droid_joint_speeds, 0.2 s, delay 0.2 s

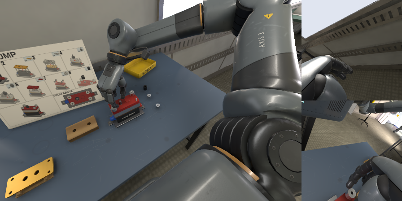R joints 116 73 -118 106 -25 66 88, 430 -87 963, -1 -2 -100, -48 88 -1, 17, tips 17 23 123, 26 69 125, 6 43 75, -13 40 67. L joints -35 59 64 135 61 -101 45, 313 566 1011, 0 1 -100, -70 -71 -1, 96, tips 17 13 122, 29 -106 123, 6 -107 125, -18 -107 121. Torso joints 532. Base. Camera 117 -41 1285, 57 -35 -74, -52 -85 0

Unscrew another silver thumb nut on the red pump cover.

[0.05, 0.01, -0.04, 0.08, -0.02, -0.25, 0.35, 0.82, 0.000, 0.000, 0.000, 0.000, 0.000, 0.000, 0.000, 0.000, 0.000, 0.000, 0.000, 0.000, 0.00, 0.01, 0.00, 0.00, 0.00, 0.00, 0.01, 0.00, 0.000, 0.000, 0.000, 0.000, 0.000, 0.000, 0.000, 0.000, 0.000, 0.000, 0.000, 0.000, -0.001, 0.000, 0.000, 0.00]
